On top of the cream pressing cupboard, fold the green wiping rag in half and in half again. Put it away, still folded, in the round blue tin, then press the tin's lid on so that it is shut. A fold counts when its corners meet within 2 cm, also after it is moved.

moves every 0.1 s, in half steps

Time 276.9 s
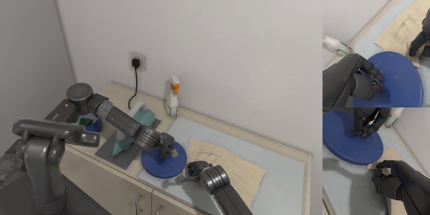C543 R540706369500600501493499600000t533579594i529612621m505540564r490538559l478537555e570654271 L511699395500600500443500418008t516465624i522445625m504438624r487447622l473445609e429646417

hold
Ri503489504
Ri503488504
hold
Lt500482494i499507498m500510495
Ri502487504
hold
hold
Ri502487504
Ri502486504
hold
hold
hold
Ri502486503
hold
Ri502485504
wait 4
Ri502484505
hold
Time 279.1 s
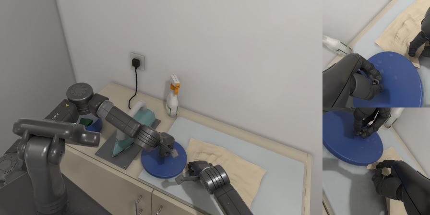C543 R540706369500600501493499600000t533579594i529611621m505540564r490538559l478537555e570654271 L511699395500600500443500418008t516465625i522445626m504438624r487447622l473445609e429646417

hold
hold
hold
hold
Ri502484505
hold
hold
Ri502484504 Lt499482493
hold
hold
Ri502484504
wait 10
Ri501484503
hold
hold
hold
Ri501484504
hold
Ri501485505
hold
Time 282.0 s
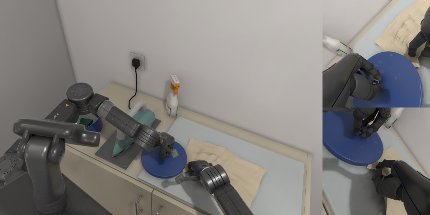C543 R540706369500600501493499600000t533579594i529610621m505540564r490538559l478537555e570654271 L511699395500600500443500418008t515465624i522445626m504438624r487447622l473445609e429646417

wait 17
L497498500
L496496501
L493494504
L491490506
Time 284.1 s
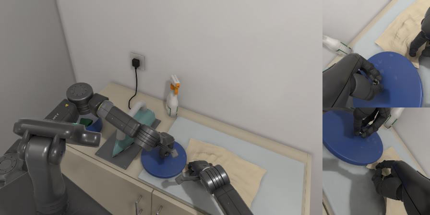C543 R540705369500600501493499600000t533579594i529610621m505540564r490538559l478537555e570654271 L511699395500600500442500418008t515465624i522445626m504438624r487447622l473445609e429646417

L490488507
Ri501485504 L489488505
L490488507
L490488507
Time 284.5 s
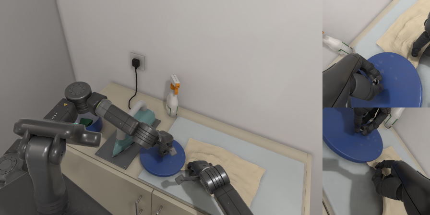C543 R540705369500600501493499600000t533579594i530610621m505540564r490538559l478537555e570654271 L509698396500600499442500418008t515465624i522445626m504438624r487447622l473445609e427645418

L490488507
Ri498486505 L490488507
L490488507
Ri497486505
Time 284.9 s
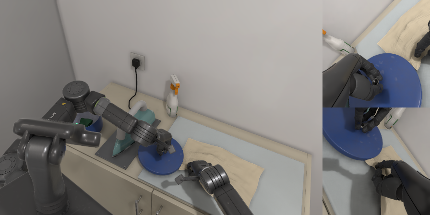C543 R540705369500600501492499600000t533579594i531610622m505540564r490538559l478537555e570654271 L508696397500600499442499418008t514465624i522445626m504438624r487448622l473445609e426644418

Ri497486504
Ri496485504
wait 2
Ri496485504
hold
Ri496485503 L500494500
L501490499t501482494
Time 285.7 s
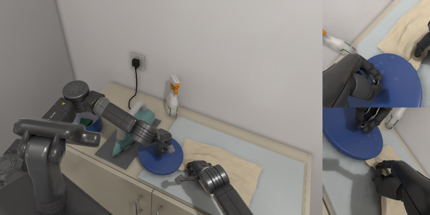C543 R539705369500600501492499600000t533579594i530610621m505540564r490538559l478537555e570654271 L508696397499600499442499418008t514465624i522445626m504438624r487448622l473445609e426644418

Ri496485504 L504486499
L504484496
Ri495485504 L504484496
L503484497
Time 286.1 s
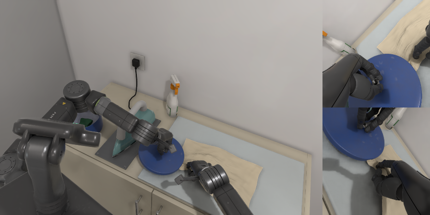C543 R539706369500600501492499600000t533579594i529610621m505540564r490538559l478537555e570654271 L509694396499600500442499418008t515465624i522445626m504438624r487448621l473445609e427643418

Ri495485505 L503484500
L501482499
Ri496484505 L501480499
L500480500t501482494i498508497m501511495r500499500
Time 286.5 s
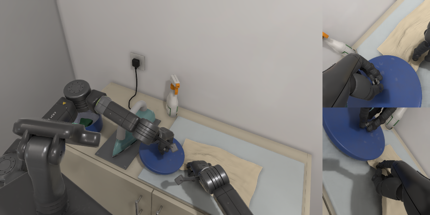C543 R539706369500600501491499600000t533579594i529611621m505540564r490538559l478537555e570654271 L510692395499600500442499418009t515465624i522444626m504437624r487449621l473445609e428642417

L500482503
hold
hold
Li499510496r500497502
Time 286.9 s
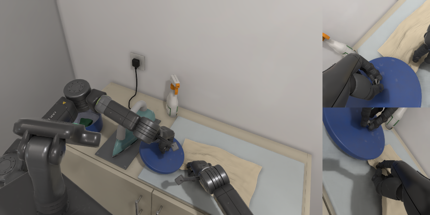C543 R539706369500600501491499600000t533578594i529610621m505540564r490538559l478537555e570654271 L510691396499600500442499418009t515465625i521444626m504437625r488449620l473445609e428642417

hold
Ri495483505
L496494501
hold
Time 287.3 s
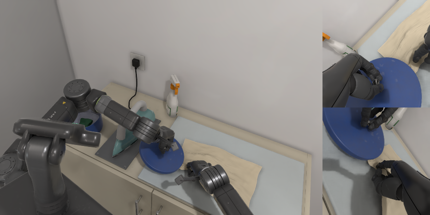C543 R539705369500600501491499600000t533579594i529610621m505540564r490538559l478537555e570654271 L510691395499600500442499418009t515465625i522445626m504437625r488449621l473445609e428642417

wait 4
Ri495484504
hold
hold
L496498504
L494502503
R500524492 L493508504
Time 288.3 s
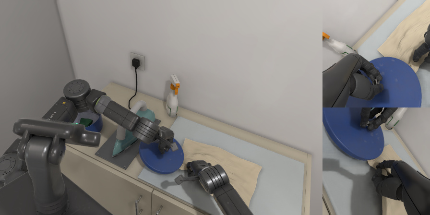C543 R539706369500600501491499600000t533579594i528610621m505540564r490538559l478537555e570654271 L510692396499600499442499418009t515465625i522445626m504437625r488448621l473445609e428642417

L491512506i499508497
Ri496484504 L491516506
R503524492 L490518507
L489518505e490504504
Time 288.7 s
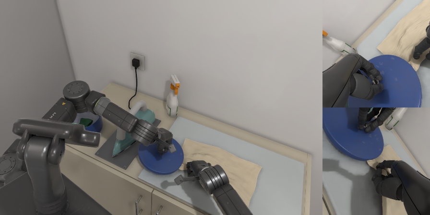C543 R539706369500600502491498600000t533579594i528609621m505540564r490538559l478537555e570654271 L509695397500600499442500418008t515464625i522445626m504437625r488446622l473445609e426644418

R503526492 L490518504
hold
hold
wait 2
Ri497485504 L497498503t501479492i499508497m501513494r500501499
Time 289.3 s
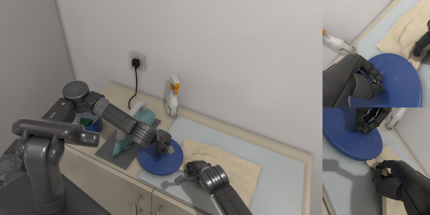C543 R539706369500600502491498600000t533579594i528610621m505540564r490538559l478537555e570654271 L508697397500600500442500418008t515464625i522445626m504437625r488446622l473445609e426645418

L496498504t502473489i498512496m501514493
L491498506t502472488i498512495
L490498507i498513495m501515492
L489498508t502472488m501516492
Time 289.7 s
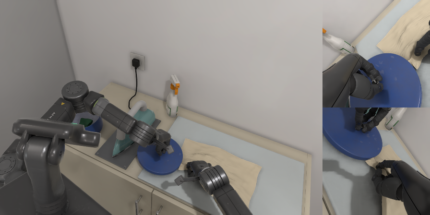C543 R539706369500600502491498600000t533579594i529610621m505540564r490538559l478537555e570654271 L507697397500600499442500418007t515463624i521446626m504437625r488447621l473445609e425645419

L489498508
Ri496484505 L486496508
L484496510
L484496510
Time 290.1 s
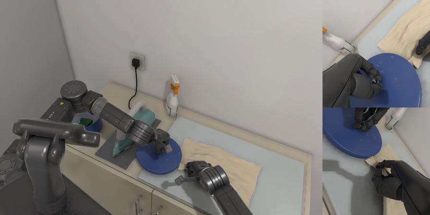C543 R539706369500600502491498600000t533579594i530611621m505540564r490538559l478537555e570654271 L506697398500600499442500418006t515463624i521445626m504437625r488447621l473445609e423645419

L486496511
L486496511
Ri495482505 L484496510
L484496510
